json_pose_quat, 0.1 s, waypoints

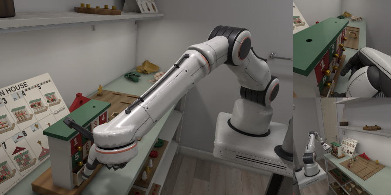R 541 453 947, 48 -1 -88, -1 -100 0, 34, tips 21 28 176, 22 105 178, 8 62 104, -14 57 92, -31 57 83. Base. Camera 232 948 1427, 27 -88 -38, -94 -32 7
{"arm": {"position": [0.541, 0.453, 0.947], "rotation": [0.002, 0.969, -0.006, 0.245], "gripper": 0.034, "thumb": [0.021, 0.028, 0.176], "index": [0.022, 0.105, 0.178], "middle": [0.008, 0.062, 0.104], "ring": [-0.014, 0.057, 0.092], "little": [-0.031, 0.057, 0.083]}, "base": [0.000, 0.000, 0.000]}

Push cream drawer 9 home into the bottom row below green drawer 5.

{"arm": {"position": [0.561, 0.452, 0.947], "rotation": [0.005, 0.970, -0.008, 0.243], "gripper": 0.033, "index": [0.021, 0.105, 0.178], "middle": [0.009, 0.061, 0.105], "ring": [-0.015, 0.057, 0.094], "little": [-0.031, 0.056, 0.084]}, "base": [0.000, 0.000, 0.001]}
